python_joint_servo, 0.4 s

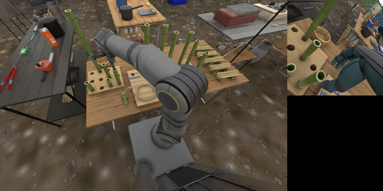R joints -50 3 -23 97 -20 48 37, 484 177 210, 0 1 -100, 100 -2 0, 40, tips 13 13 105, 18 65 105, 3 65 105. Torso joints 356. Base. Head -17 59. Camera 5 139 592, 50 -15 -85, -29 -96 0
arm.servo_j([-0.867, 0.048, -0.404, 1.695, -0.353, 0.843, 0.651])
arm.gripper.move(0.040)
arm.move_thumb(0.013, 0.013, 0.105)
arm.move_index(0.018, 0.065, 0.105)
arm.move_middle(0.003, 0.065, 0.105)
torso.move(0.356)
base.move(0.000, 0.000, 0.000)
head.move(-0.299, 1.026)

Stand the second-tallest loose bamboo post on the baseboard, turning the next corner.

arm.servo_j([-0.867, 0.064, -0.399, 1.710, -0.352, 0.817, 0.647])
arm.move_middle(0.004, 0.065, 0.105)
head.move(-0.296, 1.027)
